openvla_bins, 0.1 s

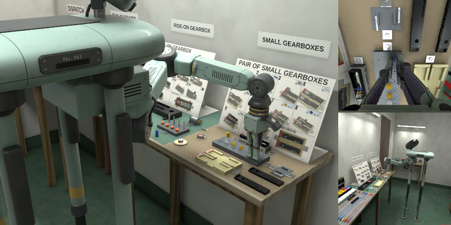R 298 140 1226, 1 93 37, -77 24 -59, 8. Base. Camera 628, -1 -93 -37

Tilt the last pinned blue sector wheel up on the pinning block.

128 128 128 128 128 128 0 128 128 128
